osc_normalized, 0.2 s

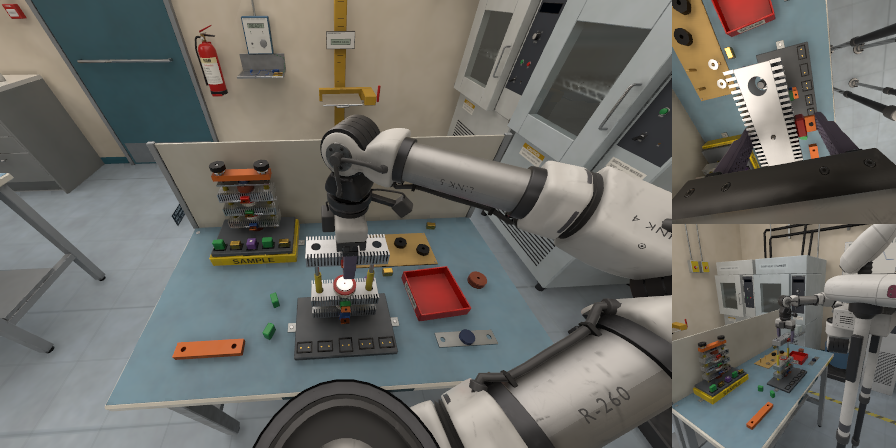R 561 15 272, 0 0 -100, -99 -15 0, 81. Base. Camera 252 8 645, 72 7 -69, 9 -100 0

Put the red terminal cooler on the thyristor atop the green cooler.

[0.003, 0.008, -0.159, 0.000, 0.000, 0.000, -0.24, 0.000, 0.000, 0.000]
